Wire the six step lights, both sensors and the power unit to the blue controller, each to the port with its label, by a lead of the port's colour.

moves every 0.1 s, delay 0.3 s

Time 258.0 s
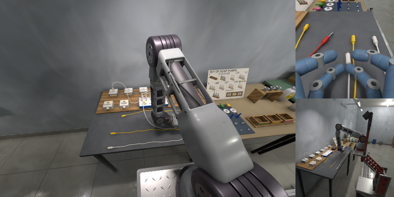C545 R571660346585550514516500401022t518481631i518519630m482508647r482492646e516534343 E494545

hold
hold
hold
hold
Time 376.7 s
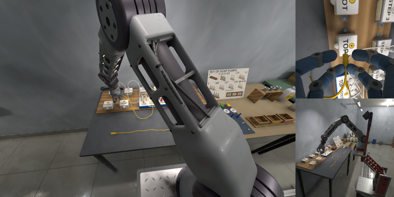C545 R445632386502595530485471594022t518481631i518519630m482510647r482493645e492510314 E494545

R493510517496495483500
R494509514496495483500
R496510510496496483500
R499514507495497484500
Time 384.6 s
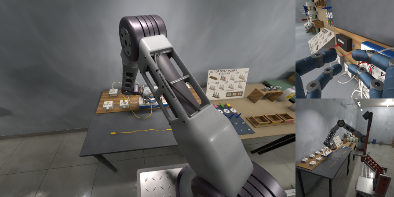C545 R526630383585549520452587489022t518481631i518519630m482513646r482487646e500520328 E494545

R532509489484493495500
R532509489484493495500
R531509488484493495500
R530509487484493496500
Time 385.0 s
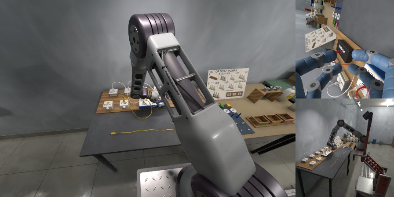C545 R541634378587546519463585463022t518481631i518519630m482513646r482487646e506520331 E494545

R530510486483493496500
R530510486483494496500
R528511485484494497500
R527511484483493497500
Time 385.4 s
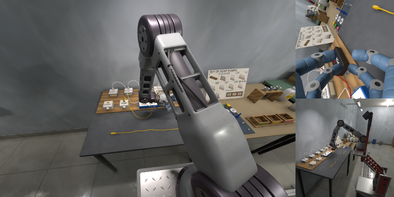C545 R555638373588544517474575440022t518481631i518519630m482513646r482487646e512521334 E494545

R527510483483493497500
R526510482483494498500
R525509481483494499500
R523509480483494499500
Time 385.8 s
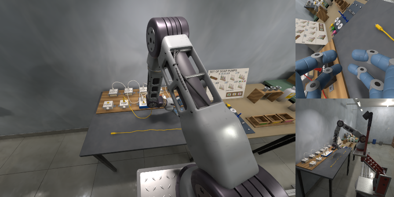C545 R567642366589544515485558420022t518481631i518519630m482513646r482487646e519522338 E494545

R522509479483494499500
R522510478483494500500
R521509477483494500500
R520510477483494500500
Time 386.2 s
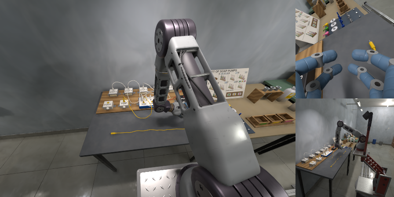C545 R577646357588546512494536407022t518481631i518519630m482513646r482487646e525524341 E494545

R518514477483494501500
R516518478484494501500
R510521484489496501500
R505521492495498501500
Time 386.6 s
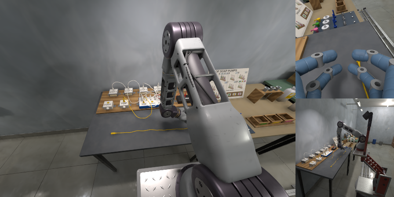C545 R586652347587549508503511401022t518481631i518519630m482513646r482487646e532527344 E494545

R502513497498500500500
hold
hold
hold
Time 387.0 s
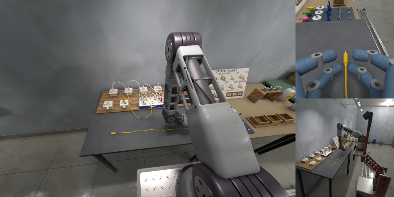C545 R589659343587550506507500400022t518481631i518519630m482513646r482487646e535534347 E494545

R505504501
R510508501
R510512500500499501500
R508513500
R506512500
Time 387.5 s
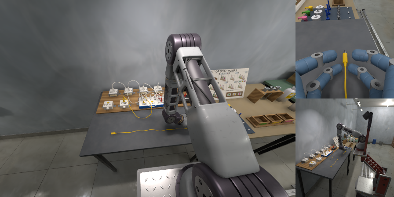C545 R591661343587550505506500400022t518481631i518519630m482513646r482487646e537536348 E494545

R503509500
R503506501
R503503501
R502500500
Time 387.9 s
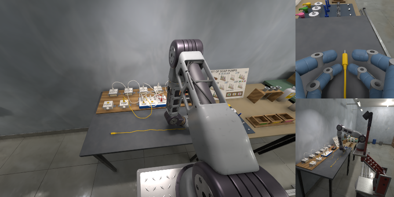C545 R594666343586550506507500400022t518481631i518519630m482513646r482487646e540541350 E494545

Rr500500501
hold
hold
Rm500495501r500507500
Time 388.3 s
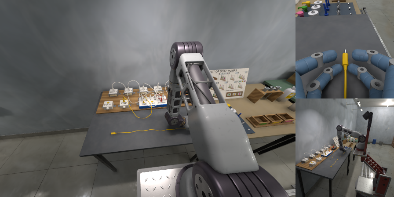C545 R595667343586550506507500400023t518481631i518519630m482513646r482487647e541541351 E494545

Rr500511499
Rr500513498
Rm500496499r500513496
Rm500492497
Rm500489496r500509494
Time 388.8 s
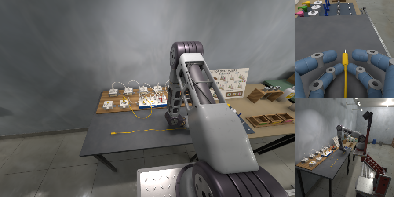C545 R595667343586550506507500400022t518481631i518519630m482511648r482493648e541541351 E494545

Rm500485494r500505496
Rm500482492r500500497
Rm500480490r500499497
Rm500482490
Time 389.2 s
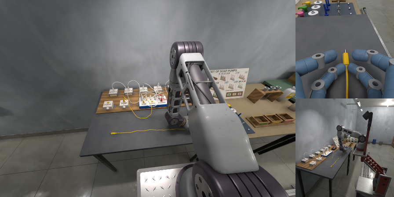C545 R595667343586550506507500400022t518481631i518519630m482511648r482493647e541541351 E494545

hold
hold
hold
Rm500492493r500513496
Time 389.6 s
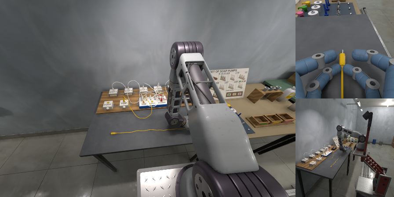C545 R595667343586550506507500400022t518481631i518519630m482501643r482485647e541541351 E494545

Rm500486490r500520491
hold
hold
Rr500518492
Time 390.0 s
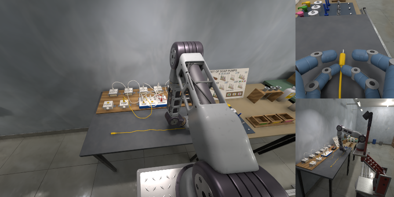C545 R595667343586550506507500400023t518481631i518519630m482500641r482485647e541541351 E494545

hold
hold
hold
hold
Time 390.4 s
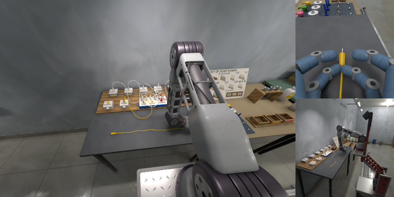C545 R595667343586550506507500400023t518481631i518519630m482500641r482486646e541541351 E494545

Rm500489491r500519491
hold
Rm500488491
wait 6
Rm500518507r500500502
Rm500522508r500500503
Rm500522507
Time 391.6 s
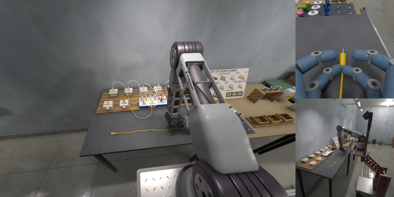C545 R595667343586550506507500400023t518481631i518519630m482502641r482487646e541541351 E494545

hold
Rm500497499r500499500
Rm500487497r500498498
Rm500484496r500497497
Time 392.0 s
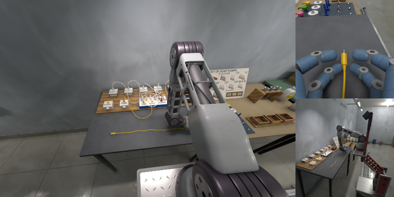C545 R595667343586550506507500400023t518481631i518519630m482521648r482488648e541541351 E494545

Rr500496497
Rm500494498r500500499
Rr500501501
hold
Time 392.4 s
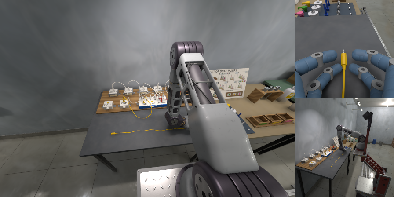C545 R595667343586550506507500400022t518481631i518519630m482510645r482486646e541541351 E494545

hold
hold
hold
R500499501
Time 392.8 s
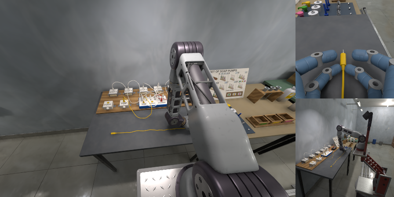C545 R595667343586550506507500400023t518481631i518519630m482507644r482486646e541541351 E494545

R500499502
R501499502
R501500502
R500501501500499500500
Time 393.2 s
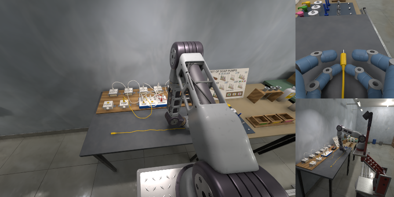C545 R595666343586550506507500400023t518481631i518519630m482507644r482486646e541541351 E494545

hold
R500501500
hold
hold
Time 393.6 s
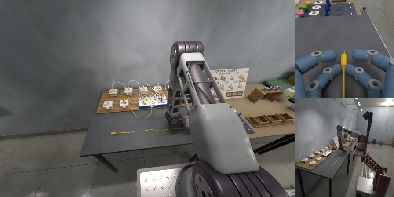C545 R595667344586551507508500400022t518481631i518519630m482507644r482486646e541541351 E494545

Rr500501501
R500499500
R500495500
R500491500r500501500
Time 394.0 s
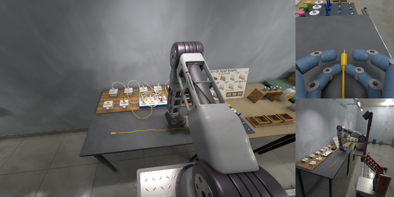C545 R595667344586550507508500400022t518481631i518519630m482507644r482486646e541541351 E494545

R500489500500501500500
R500489500500503500500
R501493500500508500500
R502498501500513499500
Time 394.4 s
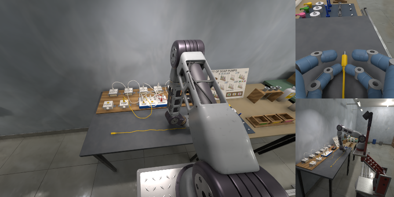C545 R595664344586551507508500400022t518481631i518519630m482507644r482487647e541538350 E494545

R502500502500517499500
R502500501500518500500
R503500501500519500500
R503500501500519500500
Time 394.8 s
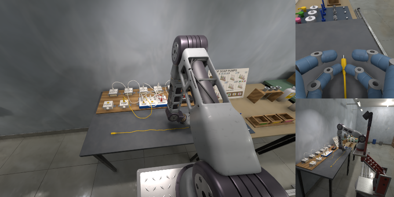C545 R595662344586550494494500400022t518481631i518519630m482507644r482487647e542536349 E494545

R502500501500518500500
R502500501500518500500
R503500501500518500500
R503500501500518500500
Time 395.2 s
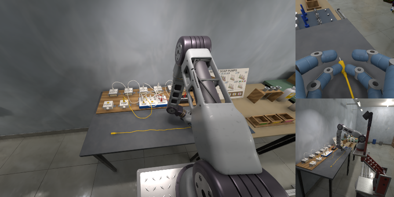C545 R596662344581550471466500406022t518481631i518519630m482507644r482487647e547537349 E494545

R502500501500519500500
R502500501500519500500
R503500501500518500500
R503500501500518500500
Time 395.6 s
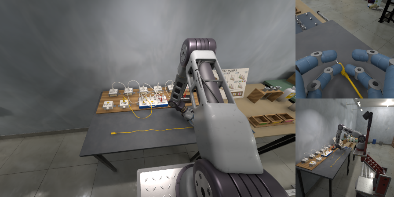C545 R597662344570550450442500419022t518481631i518519630m482507644r482487647e554539350 E494545

R503500501500518501500
R503500501500518500500
R503500501499518500500
R503500500499518500500
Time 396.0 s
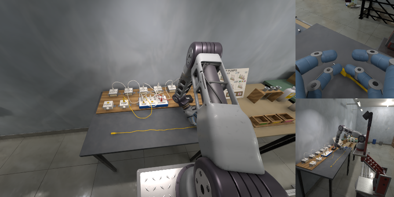C545 R597662343554550432421500438022t518481631i518519630m482507644r482487647e562543351 E494545

R504500500500519500500
R503500500500519500500
R503500500500518500500
R503499500500518500500
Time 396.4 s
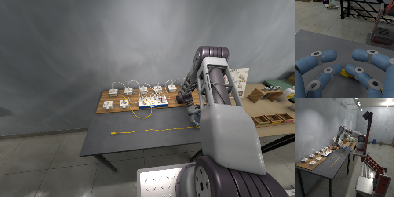C545 R598661343533550420408500462022t518481631i518519630m482507644r482487647e571547350 E494545

R503500500500518500500
R503501500500518500500
R503500500500518500500
R504499500500519500500
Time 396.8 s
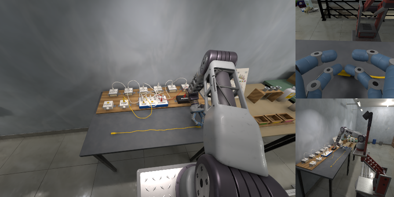C545 R599661343510550414401500489022t518481631i518519630m482507644r482487647e580550349 E494545

R503500500500519500500
R503501500500518500500
R503500500500518500500
R503500500500518500500
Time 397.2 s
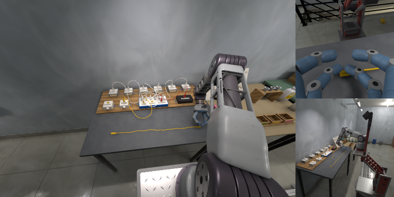C545 R599661344485550415401500517022t518481631i518519630m482507644r482487647e590553345 E494545

R503500500500518500500
R503500500500519500500
R503500499500519501500
R503500499500518501500
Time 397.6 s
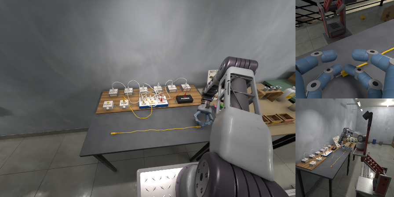C545 R600661344463550422410500543022t518481631i518519630m482507644r482487647e598555342 E494545

R502500499500518500500
R502500500500519500500
R503500500500519500500
R503500499500518500500
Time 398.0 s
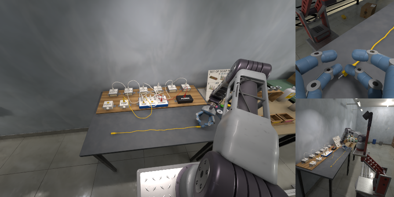C545 R600661344443550435425499566022t518481631i518519630m482507644r482487647e607554336 E494545

R502499499500518500500
R502500499500518500500
R503500499500518500500
R503500499500519500500
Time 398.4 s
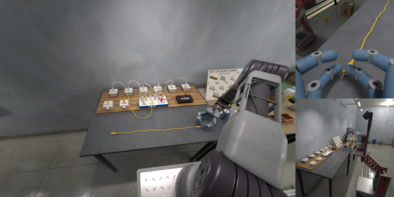C545 R601661344427550453446500584022t518481631i518519630m482507644r482487647e615552330 E494545

R502500499500519500500
R502500499500518500500
R502500499500516500500
R502501499500514500500
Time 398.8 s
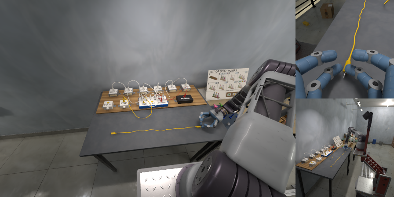C545 R602661345417550475471500596022t518481631i518519630m482507644r482487647e621549323 E494545

R500506500500509500500
R500510500
R498511500
R497509500
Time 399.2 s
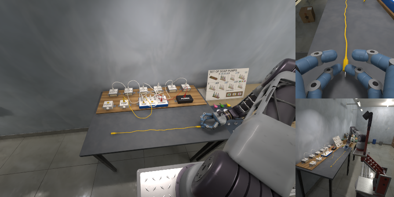C545 R603662345413550494494500600022t518481631i518519630m482507644r482487647e625547318 E494545

R497506500
Rr500500499
hold
hold
